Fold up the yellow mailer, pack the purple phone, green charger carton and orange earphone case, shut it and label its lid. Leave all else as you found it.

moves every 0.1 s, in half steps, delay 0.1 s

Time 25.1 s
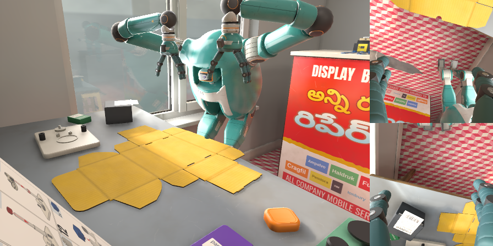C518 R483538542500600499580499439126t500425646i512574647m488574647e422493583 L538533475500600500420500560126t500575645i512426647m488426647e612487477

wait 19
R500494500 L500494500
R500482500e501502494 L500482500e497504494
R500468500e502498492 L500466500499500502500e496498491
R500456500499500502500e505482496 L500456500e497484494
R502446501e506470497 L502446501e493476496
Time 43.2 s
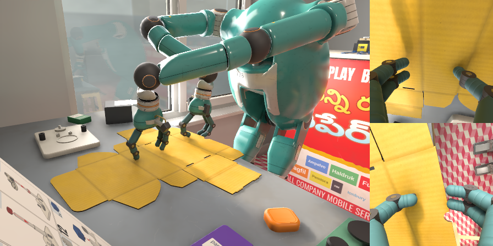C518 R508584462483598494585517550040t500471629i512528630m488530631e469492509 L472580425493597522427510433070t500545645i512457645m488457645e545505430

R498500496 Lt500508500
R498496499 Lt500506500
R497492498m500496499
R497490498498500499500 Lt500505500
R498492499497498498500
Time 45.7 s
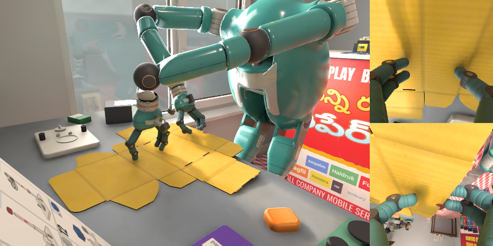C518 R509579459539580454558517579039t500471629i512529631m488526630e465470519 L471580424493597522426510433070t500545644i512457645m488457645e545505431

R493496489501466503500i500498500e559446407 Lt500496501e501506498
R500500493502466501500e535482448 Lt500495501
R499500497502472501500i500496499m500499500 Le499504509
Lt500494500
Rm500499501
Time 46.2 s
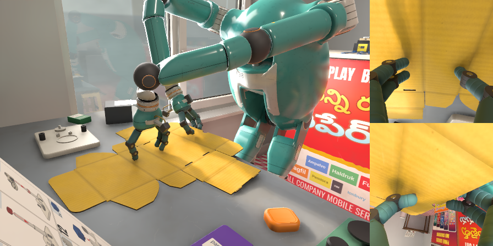C518 R510578458549581467533518593041t500471629i512529631m488529630e474462505 L471580424493597522426510433070t500545644i512457645m488457645e545505431

hold
Ri500496498 Lt500494500
R504500498504498509500m500498500e505494496 L508510502501500498500
R513498498507496527500 L508512502496500502500
R514492496510500543500 L511514504493500508500
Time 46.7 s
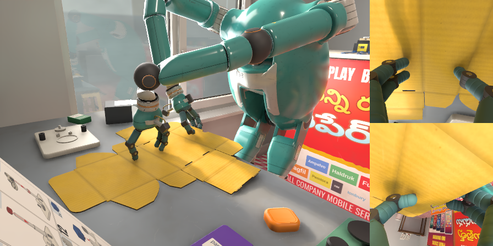C518 R511578458542586470530518594039t500471629i512527630m488528631e476460503 L471580424491598520426507433068t500543644i512457645m488457645e548506425

R506486494512508551500 L513520505492500509500
R494482494509518552500m500500499 L510522503492498509500t500501500i500498501
R484482491507526548500m500501500e532480477 L508524502t500504500i500497502
R474482489505538540500m500501500e503502495 Li500495503
R461480491501548526500e472516521 L504524498i500493504
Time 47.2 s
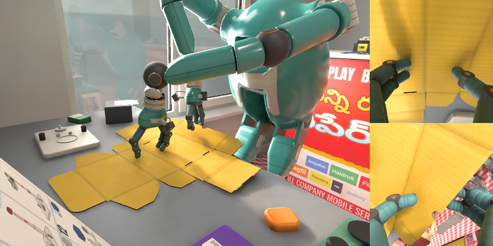C518 R508574457496597474540525588040t500471629i512529631m488528631e485453497 L472580425486598516426500432066t500543644i512462642m488457645e553506417

R451480492500548512500e458522536 Li500491505
R446480494500540500500i500496498e457514547 Li500490505
R441486494500532488500e453514556 Li500489505
R440490493499526481500i500495497e456514560 Li500488504
R440498488502518480500i500494497m500498499e458524556 Li500487504
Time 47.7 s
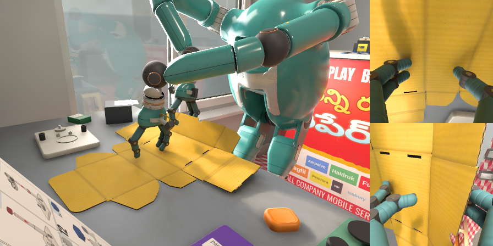C518 R495570456490597479569522569042t500471629i512530631m488530631e473458509 L472580425486598516426501432066t500543644i512462644m488457645e553506417

R439504481506508478500e468528544 Li500485504
R442516476509502477500i500494498m500497499 Li500484503
R449520468506498482500i500493498m500496499 Li500482503
R461532472505498487500m500496499 Li500482502
R470542480503500490500 Li500481501
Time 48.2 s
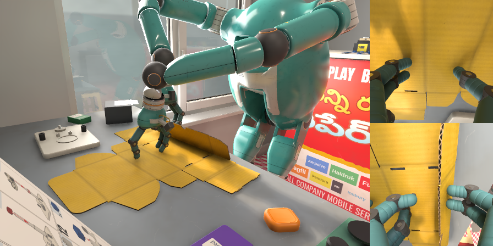C518 R482574450506599485574506567039t500471629i512528629m488527630e467469514 L472580425486598516426500432067t500544644i512462646m488457645e553506418

R482540487m500501500 Li500480501
R490524494i500497501m500501500 Li500479501
Ri500497504
R489518496i500498505m500501501 Li500478500
Ri500498506 Li500477500
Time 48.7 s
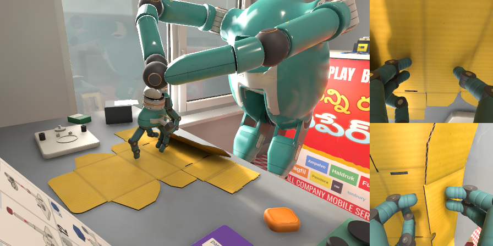C518 R481577449508599487574503567038t500471629i512526626m488528630e467473513 L472580425486598516426500432067t500544644i512462646m488457645e553506418

Ri500499507m500501502 Li500476500
Li500475499
R490518497497498501500i500500508 Li500475499
Ri500500508 Li500476499
Ri500501509 Li500478499
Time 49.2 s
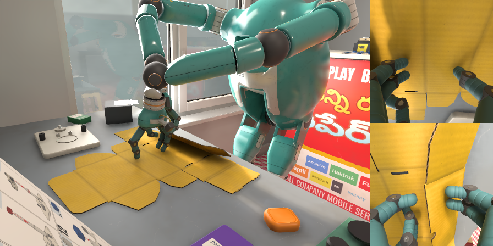C518 R481577449508599487574503567039t500471629i512526627m488529632e467473513 L472580425486598516426500432070t500544644i512455645m488457645e553506418

Rm500499499
Ri500502509 Li500482500
Li500484500
Ri500503509 Li500485501
Li500486501
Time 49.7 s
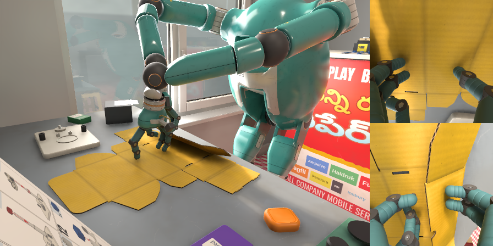C518 R481576449508599487574503567039t500471629i512527629m488528631e467473513 L473581425486598516426500432071t500544644i512452644m488457645e553506418

Ri500504509 Li500487501
Li500488501
Ri500504508 Li500489502
hold
Ri500504507 Li500490502
Li500490501
Li500491501
Li500492501
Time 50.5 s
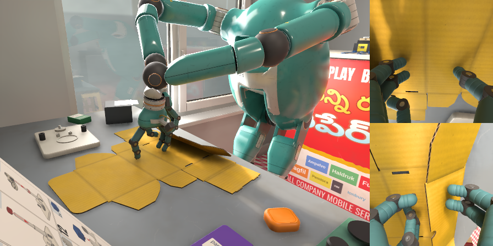C518 R481576448508599487574502567041t500471629i512531632m488528631e467473513 L473580425486598516426501433071t500544644i512454645m488457645e553506418

Ri500501505
Li500493501
Ri500500504 Li500494501
Ri500499504
Li500495502
Ri500498504
Ri500498503 Li500496502
Ri500497503 Li500496502
Li500497502
Ri500496503
Li500498502
Ri500496503
Ri500495503 Li500499502
Li500499501
hold
Ri500495503 Li500500501
Ri500494502
hold
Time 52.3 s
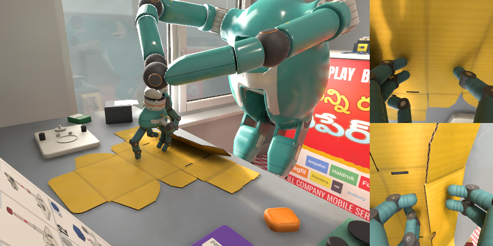C518 R481577449508599487574502567041t500471629i512530630m488528631e467473513 L473581425487598516426501433070t500544644i512455645m488457645e553506418

Li500501502
hold
Ri500494503
Ri500493503 Li500502502
R498506503495500504500
R513484514492500509500
R524466523490498513500 Li500503503
R532454525489496515500i500497500e516428505
R538452527492494518500i500498498e516438505 Li500505503
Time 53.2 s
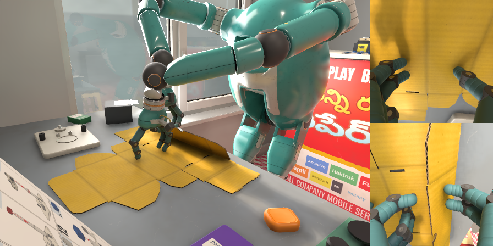C518 R485571452501599483573511567038t500471629i512525634m488528631e469461514 L473581425487598516426501433070t500544644i512454645m488457645e553506417

R539454528492494521500i500500498e510458510
R528466519494496518500i500503498e508472507 Li500505502
R514486508498498508500i500504499e505488499 Li500506501
Ri500504499e497504501
R498504499 Li500506501
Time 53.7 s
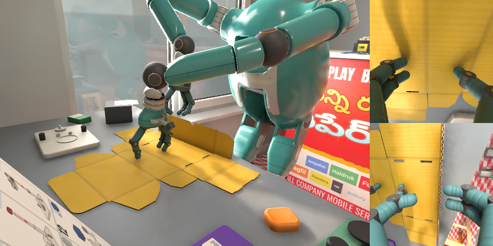C518 R493562458488597478568524569039t500471629i512526631m488528631e470455516 L473581425487598516426501433070t500544644i512455645m488457645e553506417

Li500506502
R500510496500498500500
R506526490502496501500 Li500507502
R511536485502496501500 Li500508502
R511538485501494503500e506528469
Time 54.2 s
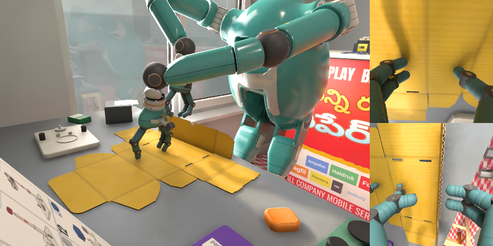C518 R494565456488597478567524571040t500471629i512528631m488528631e471458513 L473581425487598516426501433070t500544644i512455645m488457645e553506417

R495530485501500498500e504520481
R469514486501510491500e493510508 Li500509501
R449504484501512482500e486506524
R446510482506506478500e481520524 Li500509501
R448516474508502479500e482538515 Li500509501
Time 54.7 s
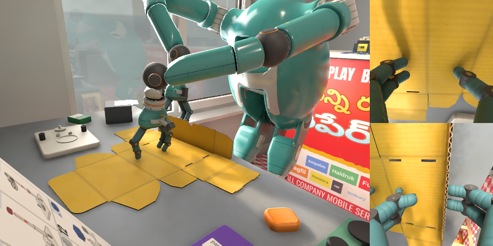C518 R488570452495598480571518568040t500471629i512529631m488528631e469462514 L473581426487598516426501433070t500544644i512456645m488457645e553506417

R453522470508500482500i500499500e486550504
R462532473508500486500e492552493
R476544481505498491500e497554485 Li500508502
R488542488502498497500i500497500e501538487
R490530494
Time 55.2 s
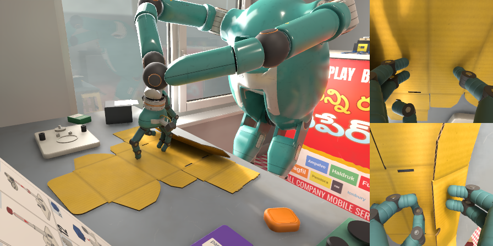C518 R479576447509599486573503568041t500471629i512530628m488528629e467474513 L473581426487598516426501433068t500544644i512458645m488457645e553506417

Ri500496503 Li500506502
Ri500495504m500499502 Li500505502
Ri500495505m500499503
Li500504502
Ri500494506m500499504
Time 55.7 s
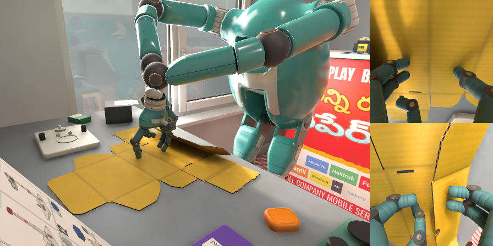C518 R479576447509599487573502568041t500471629i512530628m488528629e467474513 L473581426487598516426501433068t500544644i512459645m488457645e553506417

Ri500494506 Li500503502
Ri500494506
Ri500494506m500500503 Li500502502
R493524496
Li500502502
Rm500501502 Li500501502
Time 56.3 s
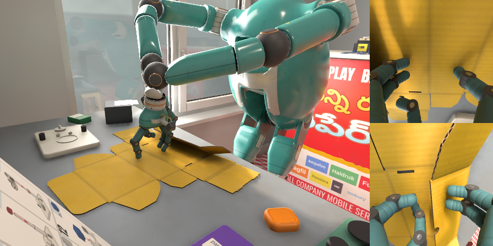C518 R479576447509599488573502568040t500471629i512529630m488528632e467474513 L473581426487598516426501433068t500544644i512458645m488457645e553506417

Rm500502502
hold
Li500500502
Ri500494506
Rm500501501
Li500500502
Rm500501500
Li500499502
Rm500501499
Rm500499499
Rm500499499 Li500499502
hold
hold
Li500498502
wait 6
Li500498503
hold
Li500497502
Ri500493506
hold
hold
hold
Ri500494506
hold
hold
hold
hold
hold
R499514502494498503500
R514492513491498508500
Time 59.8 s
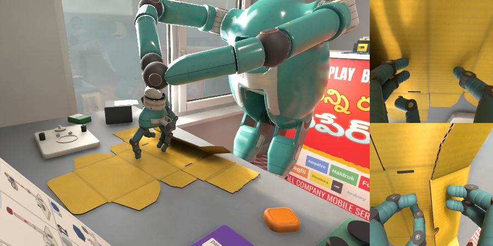C518 R479576447508599487573503568039t500471629i512527631m488528631e467473513 L473580425486598516426501433069t500544644i512457645m488457645e553506417

R526472522490498513500
R537458528490496517500i500499503
R540452530491494520500i500501500
R541452529492494521500i500502498e513446510
R532466521494494518500i500503496e506472510 Li500500502
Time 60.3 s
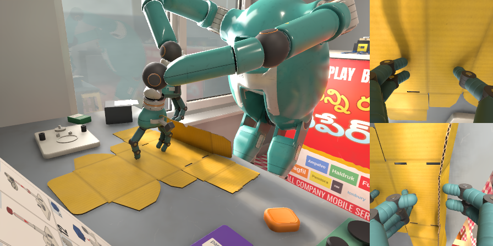C518 R488564454492598479569520570038t500471629i512524635m488528631e470456515 L473581425486598516426501432070t500544644i512456645m488457645e553506417

R514486508i500503496e502490504
Re499500502
Ri500502498
Li500501502
hold
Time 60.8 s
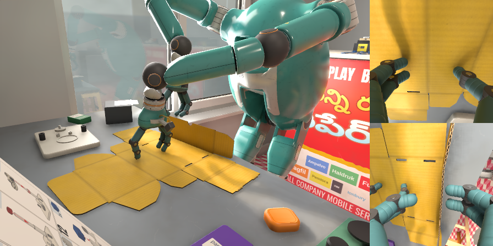C518 R490562455489597478567523571040t500471629i512528630m488528631e470455516 L473581425487598516426501433070t500544644i512456645m488457645e553506417

hold
R498506499
hold
Li500501502
Li500502502
hold
L499518497
L493496492496498502500
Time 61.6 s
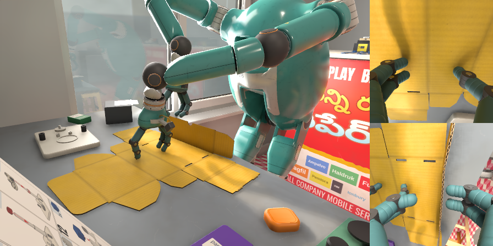C518 R490563455489597478567523571040t500471629i512528630m488528631e470455516 L473580425487598516426501433070t500544644i512456645m488457645e553506417

L487476486496494502500
L488490488i500502500
R502504501 L497520498i500500499
R510518499500498500500 L501534503i500500498
R517530498501496503500 L500526500i500499499
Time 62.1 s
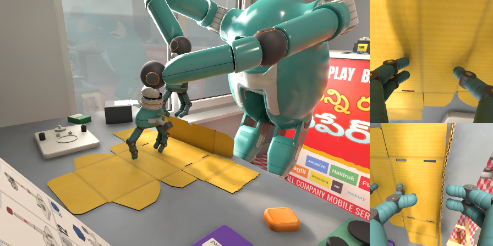C518 R491564455489597478566523571040t500471629i512528630m488528631e470456515 L471580423486598514428499431069t500544644i512457645m488457645e552506419

R521538496500496504500 L500524500
R515536495
R486520492501506494500e498514496 L501520498
R459506488501512487500e491502516
R447504480504510481500
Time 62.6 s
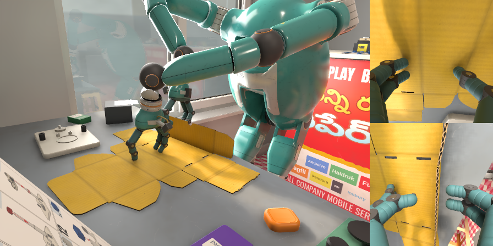C518 R490570453491597479569521569040t500471629i512528630m488528631e470461512 L471581423487598515428501431069t500544644i512457644m488457645e551506421

R448512479509504477500 Li500500503
R452518472508500479500
R459526471507498483500i500499500 L501520498498500503500
R471538478506498490500i500498500
R481544484503500495500i500497500 Li500499503
